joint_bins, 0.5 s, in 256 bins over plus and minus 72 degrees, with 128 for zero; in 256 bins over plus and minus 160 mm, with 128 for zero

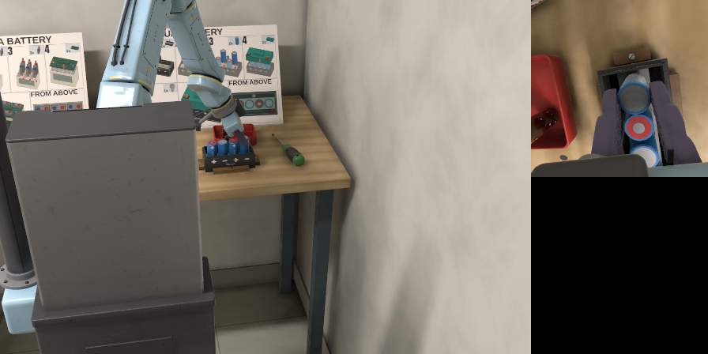R joints 18 44 -13 117 -79 18 131, 469 -298 76, 5 -47 -88, -100 -3 -4, 24. Torso joints 558. Camera -1031 -73 835, 85 -16 -50, -18 -98 1

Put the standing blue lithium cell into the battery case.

127 130 126 128 125 126 133 37 127
